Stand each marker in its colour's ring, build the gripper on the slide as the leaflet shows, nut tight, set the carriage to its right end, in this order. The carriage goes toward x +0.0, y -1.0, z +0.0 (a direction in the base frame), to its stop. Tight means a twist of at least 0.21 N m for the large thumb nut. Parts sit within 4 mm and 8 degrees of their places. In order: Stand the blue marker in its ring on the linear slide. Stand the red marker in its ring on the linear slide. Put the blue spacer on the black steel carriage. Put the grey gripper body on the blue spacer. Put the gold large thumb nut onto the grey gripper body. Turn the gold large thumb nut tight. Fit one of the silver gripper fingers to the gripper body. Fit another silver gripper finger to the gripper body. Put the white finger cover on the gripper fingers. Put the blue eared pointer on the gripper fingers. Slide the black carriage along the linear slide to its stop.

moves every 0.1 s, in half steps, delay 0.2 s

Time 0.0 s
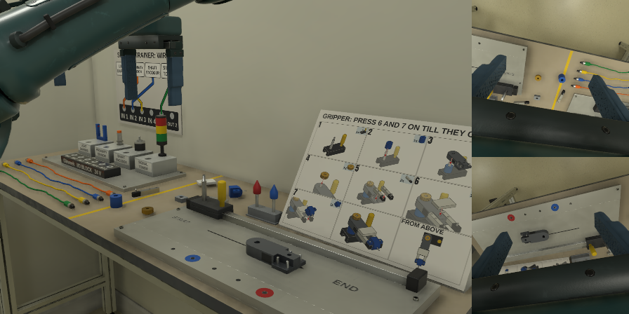C514 R466521432500600501428500570110e495478364 L403518479500600500428500570110e329459472

hold
B504502500
B513507500
B526513500
B538519499
B548524499
B554528499
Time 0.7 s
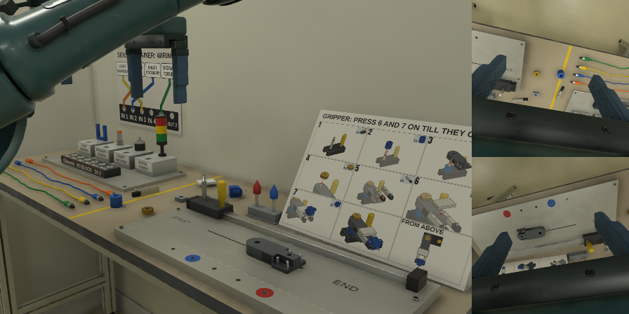C514 R470521445500600501429499570110e498478374 L407518492500600500428500570110e332459482

B556529500
B554528500
B549525500
B542521499
B531516499
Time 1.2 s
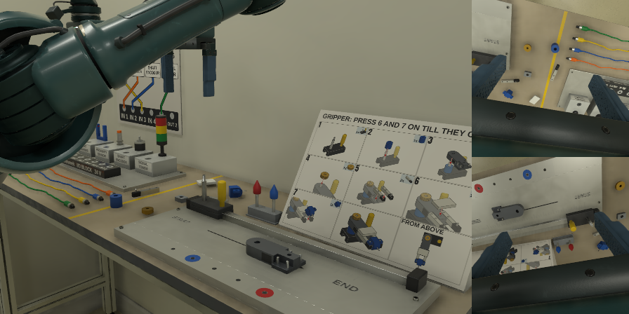C514 R479521473500600501429500570110e508478404 L416518520500600499429500570110e341459512

B518509500
hold
hold
hold
hold
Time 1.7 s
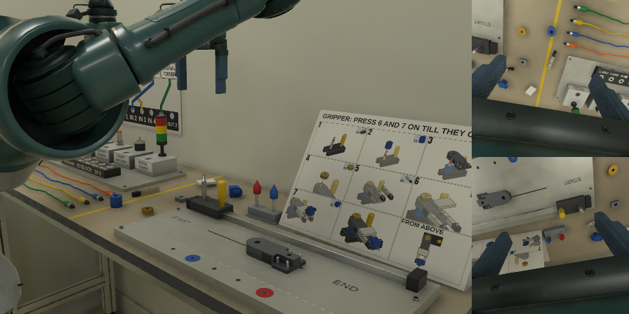C514 R482521481500600501429500570110e511478413 L419518528500600500429500570110e345459522

hold
hold
hold
R511514506500504500460
R524530516500508500460
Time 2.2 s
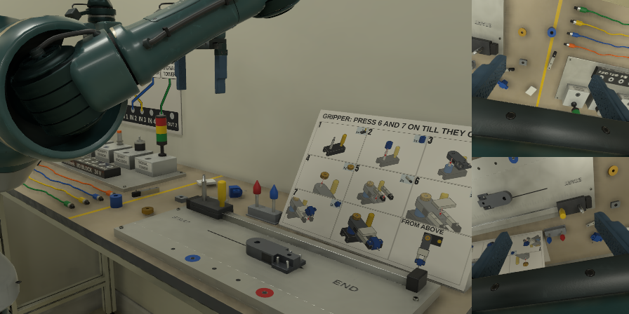C514 R482521481500600501429500570110e511478413 L419518529500600500429500570110e344459522

R541550526500514500460
R552562532500520500460
R558572537500526500460
R561574537500530500461
R563576538500532500500
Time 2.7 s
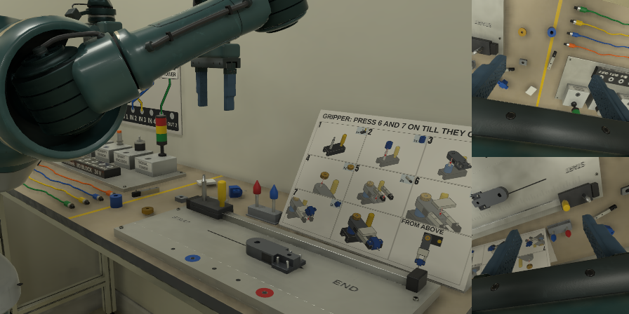C514 R493534488500600500440500580072e513485416 L419518529500600500429500570110e344459522

R563576538500534500500e501532526
R561576540502536499500
R563574538502536499500
R561576540500534500500
R563576538500532500500
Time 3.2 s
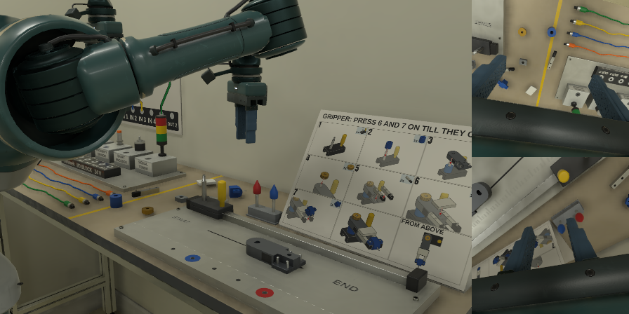C514 R509554498500600500467500594042e513495424 L419518529500600500429500570110e344458522

R556574537502528499500
R549570532502524499500
R535558522502516499500
R520544514502510499500
R508522506
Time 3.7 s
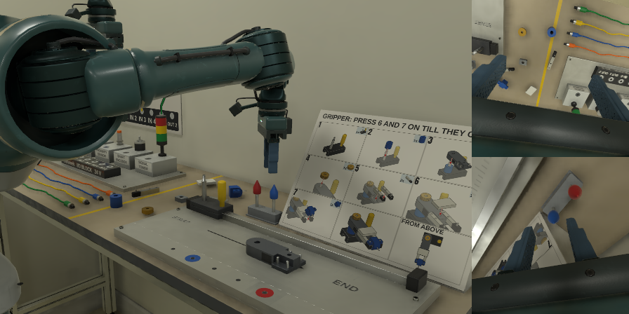C514 R523573506499600500490500600042e510507434 L419518529500600500429500570110e344459522

hold
hold
hold
R499514498
R499530496
R499544496
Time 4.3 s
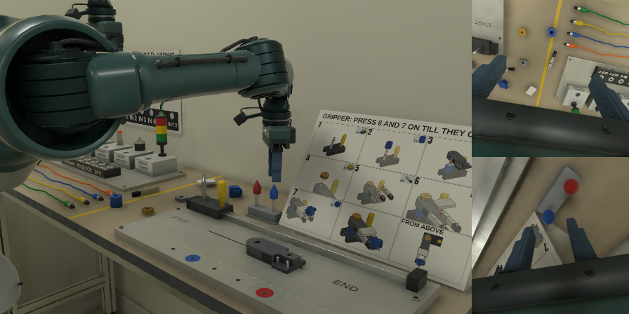C514 R524576507500600501492499600042e509509434 L419518529500600500429500570110e344459522

R499546498
R498542501
R500534500
R502518499
hold
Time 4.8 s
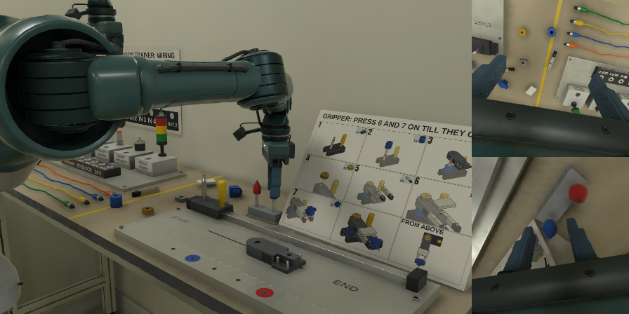C514 R524586507500600500492500600042e509515435 L419518529500600500429500570110e344459522

R500500500
hold
R500500500500500500460
R500500500500500500460
R500500500500500500463
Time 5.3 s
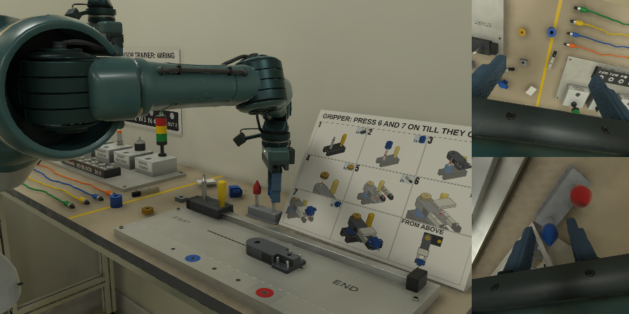C514 R524588507500600500492500600037e509515435 L419518529500600500429500570110e344459522

hold
hold
hold
R500496500
R500484500
R500470500
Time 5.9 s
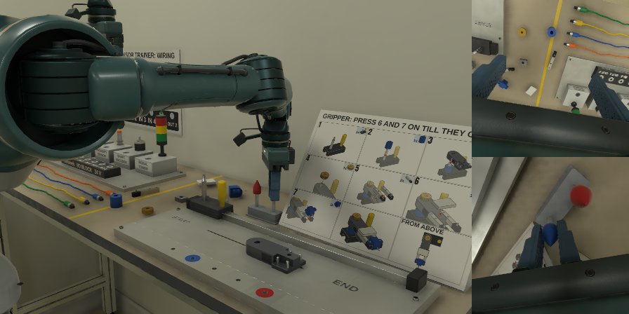C514 R524588507500600500492500600019e509515435 L419518529500600500429500570110e344459522

R499460498
R496454495
R484452479498500501500
R470456457
R455470436e533460434
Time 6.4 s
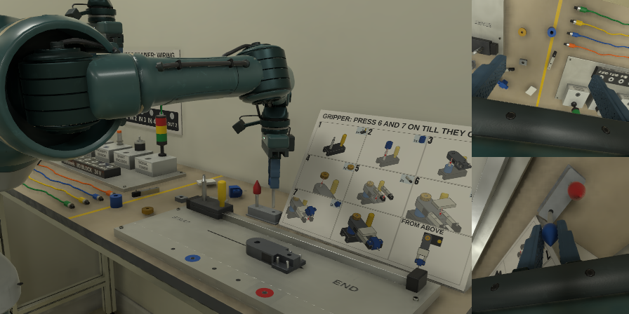C514 R522578505500600500492500600019e511509432 L419518529500600499429500570110e344459522

R445484421e532464427
R438496413498498501500e528472425
R438502413
R438506413
R438508413
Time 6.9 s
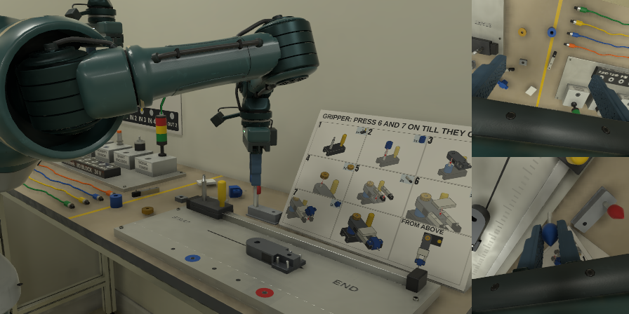C514 R508573485500600500491500600019e519501413 L419518529500600499429500570110e344459522

R438508413
R438508413498498501500e508492445
R438506413e505494451
R438508416e505494451
R442512421
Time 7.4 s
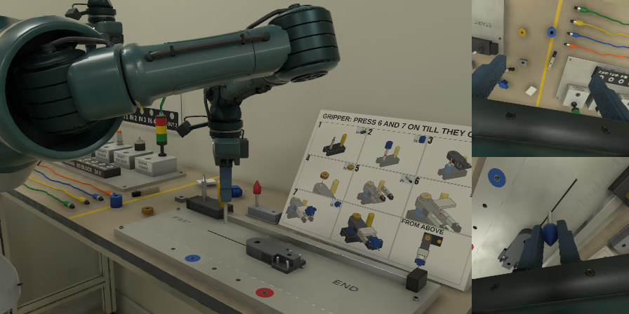C514 R492575463500600500490500599019e522499398 L419518529500600499429500570110e344459522

R447516427
R461520446
R475520466
R488514484
hold
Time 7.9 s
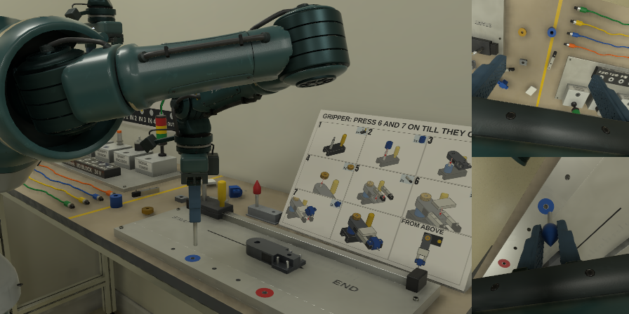C514 R480580447500600500490500600019e522501390 L419518529500600500429500570110e344459522

hold
hold
R501510502503500500500
R501518502
R501520502
R501518502
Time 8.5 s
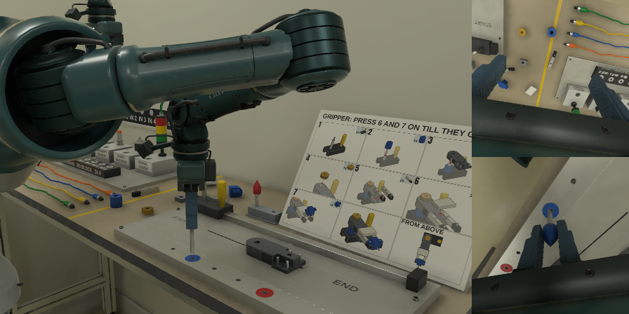C514 R480583447500600501490499600019e523503390 L419518529500600500429500570110e344459522

R500516500
R499516498
R500520500
R500520500
hold
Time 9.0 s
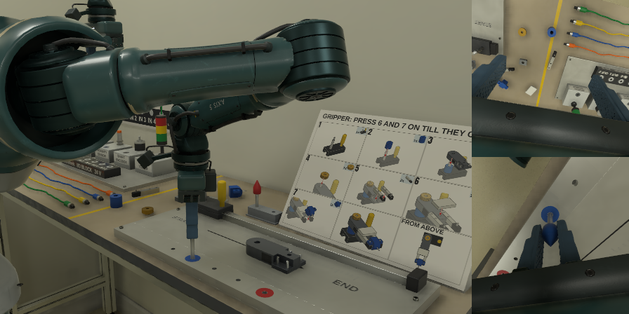C514 R480587447500600501490499599019e523505391 L419518529500600500429500570110e344459522

hold
R500500500
hold
R500500500501500502517
hold
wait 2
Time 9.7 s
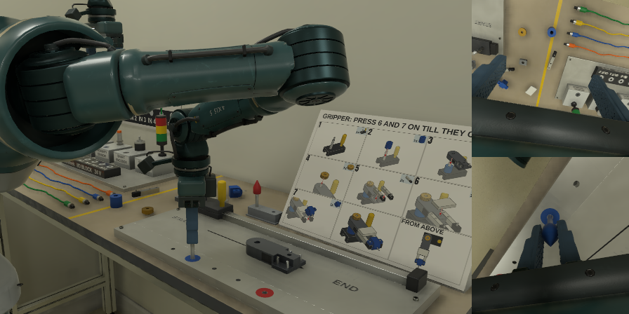C514 R480588447499600501490498599024e523506391 L419518529500600500429500570110e344459522

hold
hold
R500482500500500500506
R501462502
R502442506e495464491
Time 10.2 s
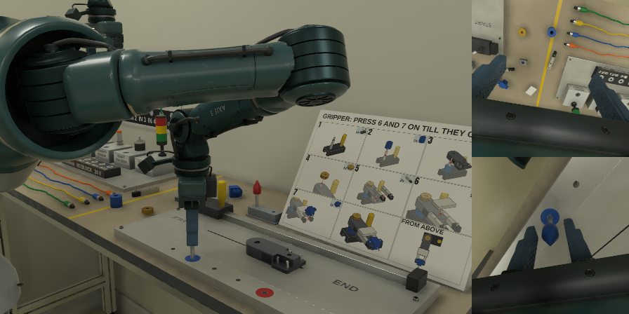C514 R480588447499600501490499599037e523506390 L419518529500600500429500570110e344459522

R506432513499500498500
R517432535
R529444557
R538462578
R543482590
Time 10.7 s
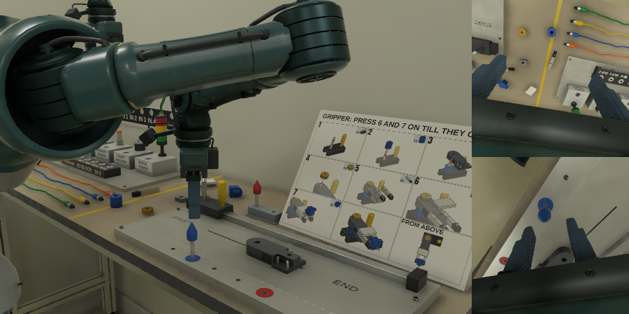C514 R483571454500600501490499599042e522497391 L419518529500600500429500570110e344459522

R546496595e491496569
R547504597
R547508597
R546510595
R546510595499500498500
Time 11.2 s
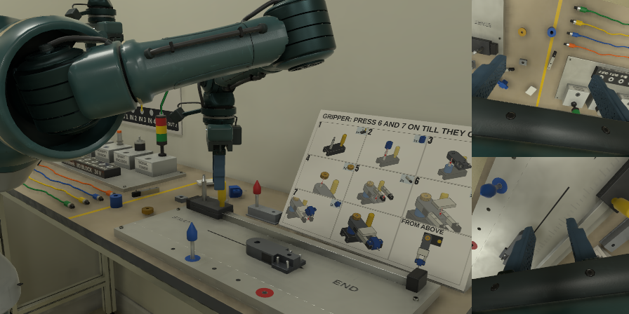C514 R495569478499600501490499600042e519497409 L419518529500600500429500570110e344459522

R547510597
R546510595
R546512593
R545514588
R541518581
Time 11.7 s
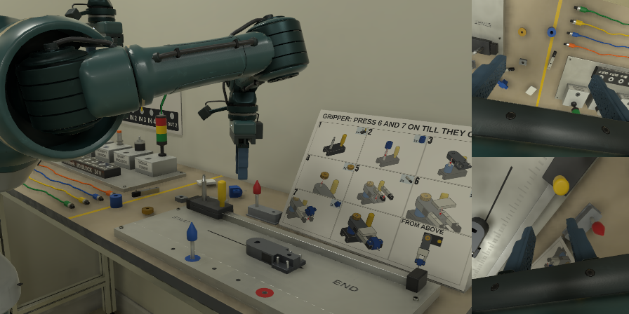C514 R506571500499600499490501600042e512504429 L419518529500600500429500570110e344459522

R530522562
R520524538
R510516518
hold
hold
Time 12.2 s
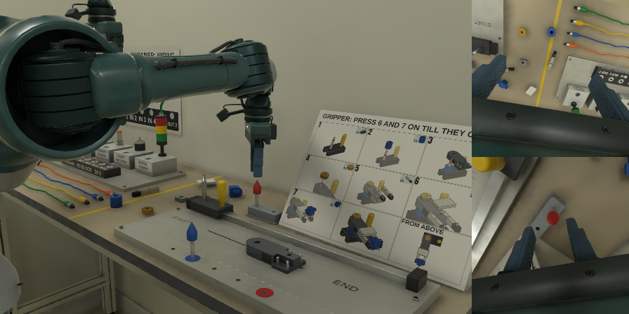C514 R514576516499600499490501600042e502511443 L419518529500600500429500570110e344459522

hold
R502514499
R502530499
R500542497
R499542498
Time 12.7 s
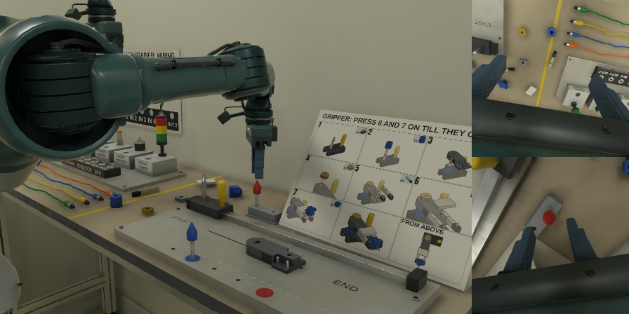C514 R514579516500600500490500600042e502512443 L419518529500600500429500570110e344459522

R498540501
R498532501502500499500
R500520500
hold
hold
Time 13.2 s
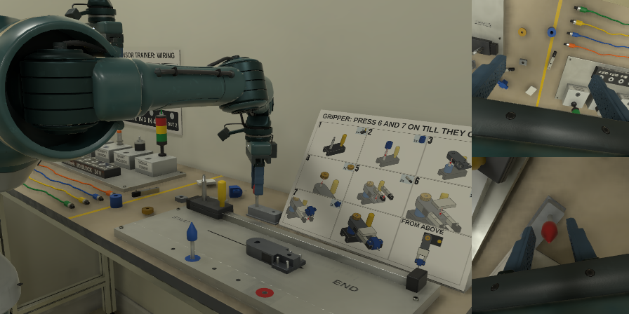C514 R514588516500600500490500600042e502517444 L419518529500600500429500570110e344459522

hold
R498500501500500500460
R500500500500500500460
R500500500500500500460
R500500500500500500468
hold
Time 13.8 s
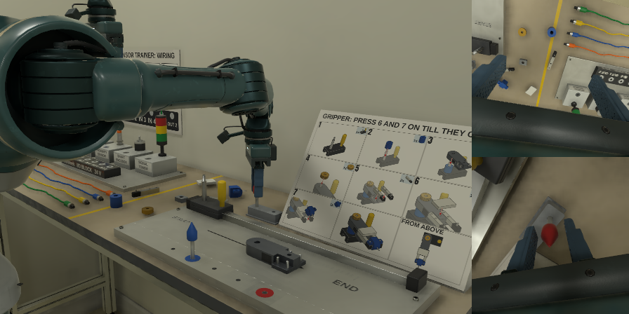C514 R514588516500600500490500600023e502517444 L419518529500600500429500570110e344459522

hold
R500496500
R500484500
R500468500
R500460494
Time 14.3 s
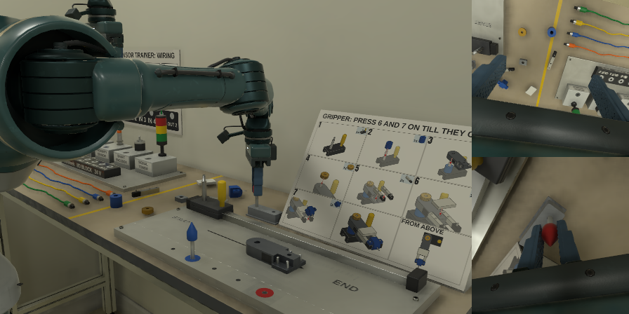C514 R514587516500600500490500600019e502516443 L419518529500600500429500570110e344459522

R501460486e515468484
R500468457e536462459
R498474428
R500482402
R500486394498500501500
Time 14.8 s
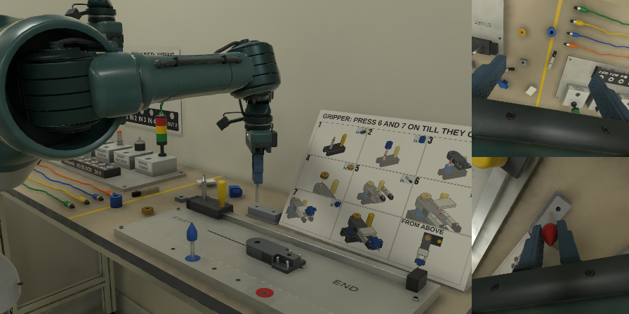C514 R514578508501600501490499600019e509508434 L419518529500600499429500570110e344459522

R498490391
R498494391
R499494389
R499494389
R499494389
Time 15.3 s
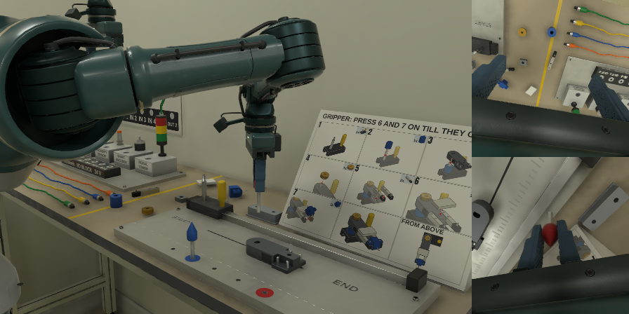C514 R513575480501600501490499599019e520502407 L419518529500600499429500570110e344459522

R499494389e506492394
R498494391e499498392
R498494391e492506390
R499496389e484512387
R501496391
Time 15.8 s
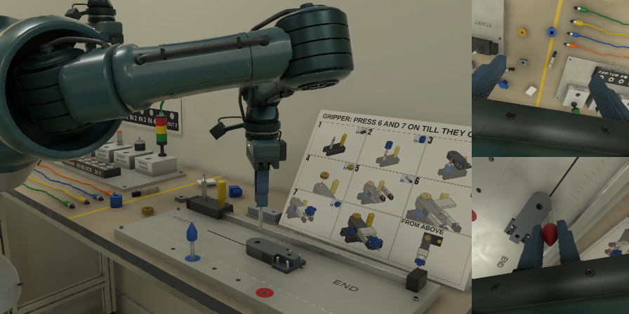C514 R513573449501600501490499600019e522502379 L419518529500600499429500570110e344459522

R499500392
R499504398
R500514402
R499524413
R500532439
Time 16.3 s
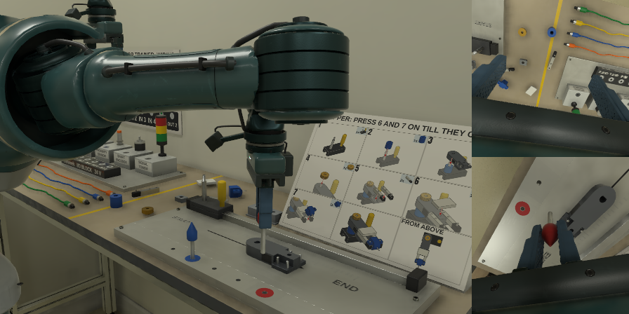C514 R512574424501600501490499600019e512509350 L419518529500600499429500570110e344459522

R500534466
R499522487
hold
hold
R500508500501500502500
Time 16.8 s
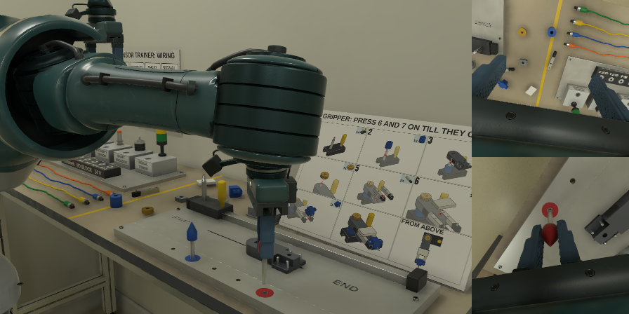C514 R512581415500600500490500600019e506513342 L419518529500600500429500570110e344459522

R502518499
R502522499
R500518500
R500516500
R500516500
R500520500
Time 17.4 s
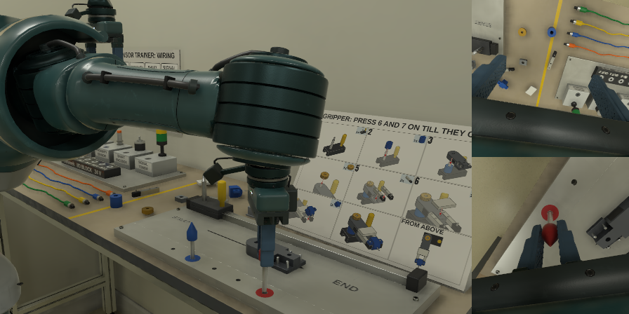C514 R512585415500600500490500599019e507514342 L419518529500600500429500570110e344459522

R500518500
R500512500
hold
hold
R500500500500500500517
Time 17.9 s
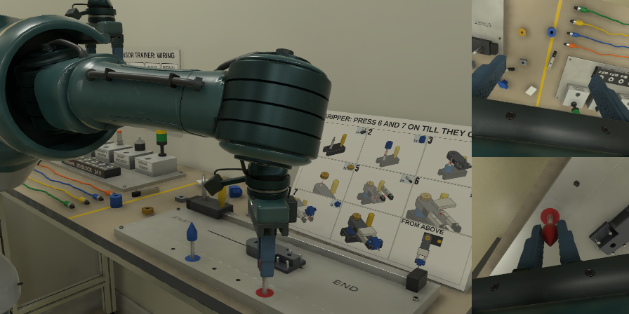C514 R512589415500600500490500599019e507514343 L419518529500600500429500570110e344459522

hold
hold
hold
hold
hold
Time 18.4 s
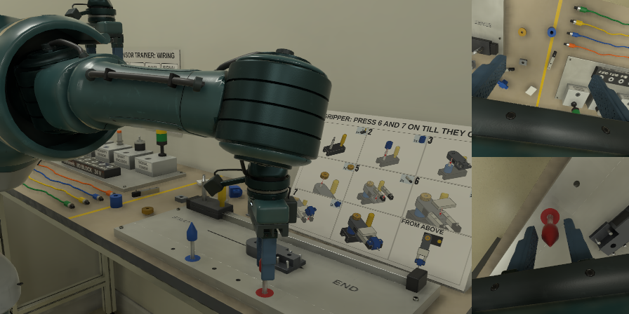C514 R512589415500600500490500600036e507514343 L419518529500600500429500570110e344459522

hold
hold
R500482500 L500500500500500500460
R501462502 L500500500500500500460
R499444508 L500500500500500500460
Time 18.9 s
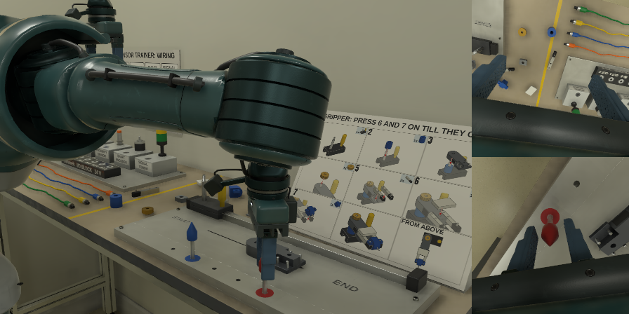C514 R512587415500600500490500599036e507514342 L419518529500600500429500570106e344459522

R496436517 L500500500500500500460
R492428536 L500500500500500500466
R488424556
R487422567
R487424567
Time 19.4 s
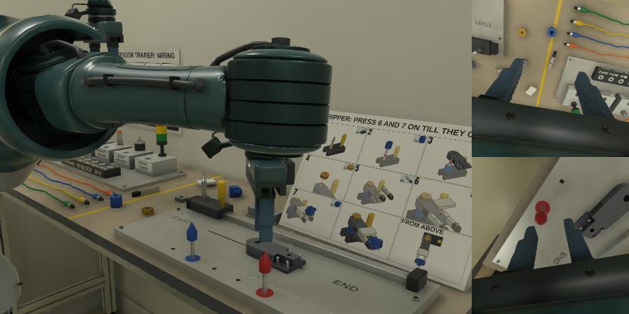C514 R511570422500600501490499599036e510510347 L419518529500600500429500570061e344459522

R487432561
R489446552
R492472536
R494496524e506484529
R496506511500500500500
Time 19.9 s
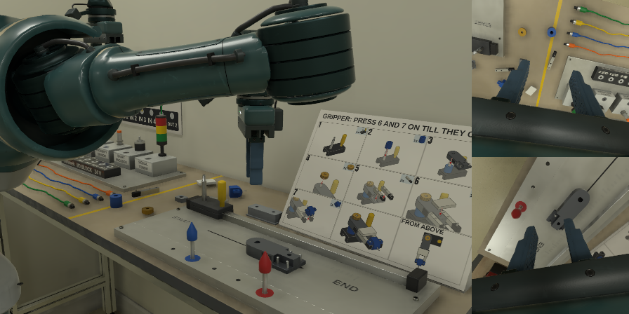C514 R508554437500600500490500599036e517502362 L419518529500600500429500570054e344458522

hold
hold
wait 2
L498500501
L495500504500498500500
L491500511502496499500
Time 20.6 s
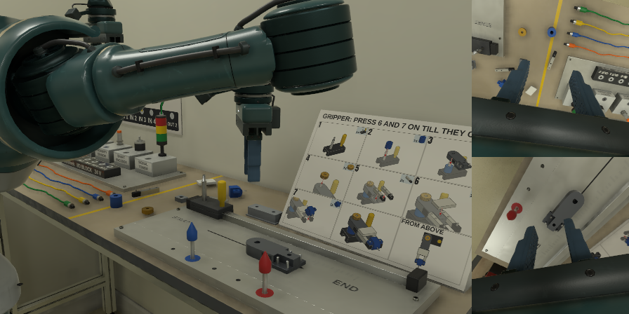C514 R507555438500600500490500599036e517500364 L419518529500600500429500570054e344459522

L483498520503492497500
L474498528503488497500e472504492
L465498533502484496500e465506490
L458500537502482496500e457512490
L452504542503480495500e451518492
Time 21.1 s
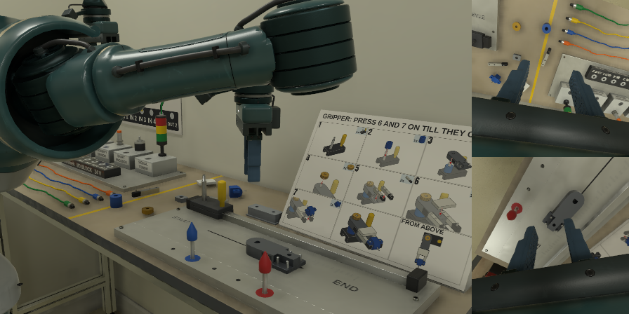C514 R507555438500600500490500599036e517500364 L414518534502600501423501564054e339460521

L444506546503478495500e447524491
L440510544502476493500e443530489
L436518542499476493500e441536490
L435526538496476493500e440542492
L437534534495476491500e444550493
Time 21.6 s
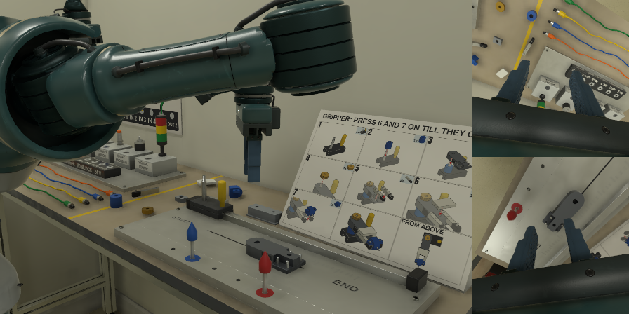C514 R507555438500600500490500599036e517500364 L398521547509600503411506545054e324467518

L443544529495478491500e445558495
L450552522492480491500
L461562516489484491500
L471568509488488492500e468576509
L486572502486492493500e476580515
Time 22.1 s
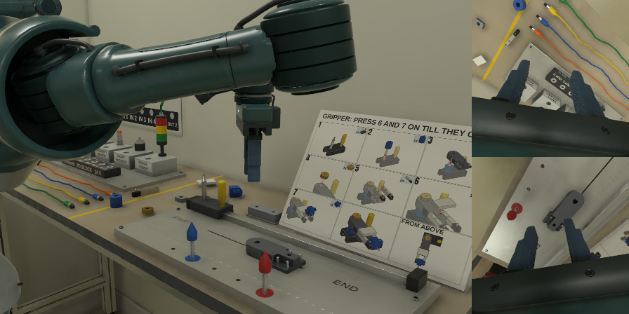C514 R507555438500600500490500599036e517500364 L385532553517599499406517528054e310484518

L502576493486496493500e490582522
L518576487488500495500e497580524
L531572481489506496500e511576531
L541568475490510498500e519568534
L550564470493512498500e530562538
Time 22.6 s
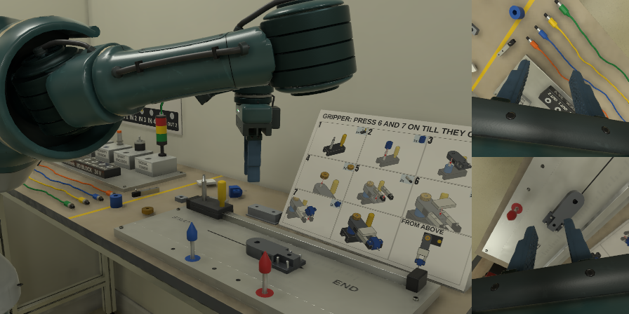C514 R507555438500600500490500599036e517500364 L387551551523597487406525524054e308504523

L557556469494516500500e536560538
L559548467498520501500e545554540
L561542466501522504500e551540540
R500502500 L559536464504522505500e555520539
L556528467507522505500e558508537
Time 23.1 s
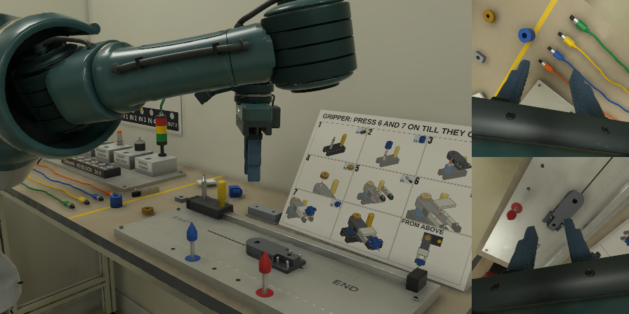C514 R507555438500600500490500599036e518500364 L401566543519596480411526537054e319519533

L549524471508522506500e554506532
L543520473511522506500e555496529
L537516478512520508500e552488526
L532510482512520508500e549486523
L527508485512518508500e545490519
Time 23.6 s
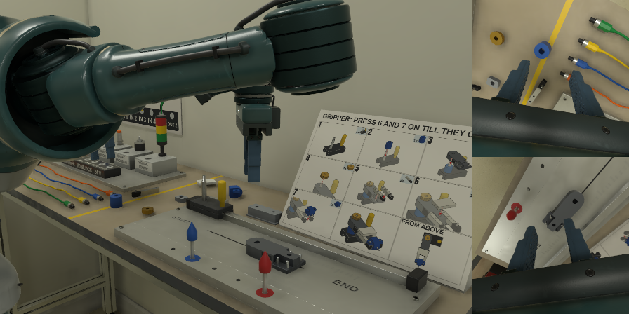C514 R507555438500600500490500599036e517500364 L413572535510598485419517556054e333519542

L521508490514516507500e542488514
L516506494514512507500e535482512
L513504497512510505500e532482509
L510502496510510505500e526482509
L507500499507508505500
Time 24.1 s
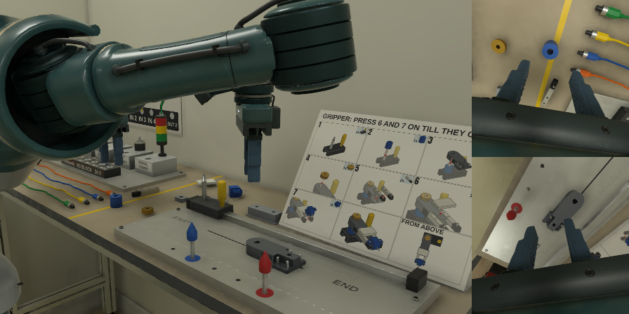C514 R507555438500600500490500599036e518500364 L419574533502600496426504567054e344515545

L504500499504504502500
L503500500503502500500
hold
hold
L499520498
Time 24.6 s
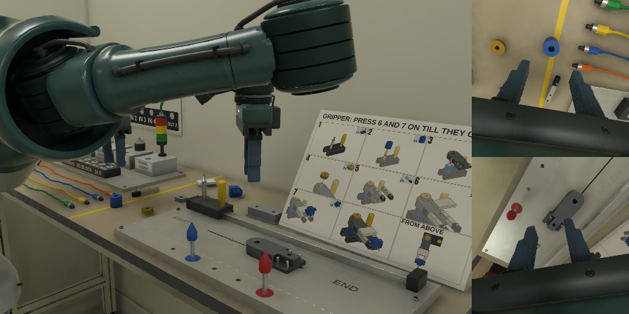C514 R507555438500600500490500599036e518500364 L420574533500600500429500570054e347514546

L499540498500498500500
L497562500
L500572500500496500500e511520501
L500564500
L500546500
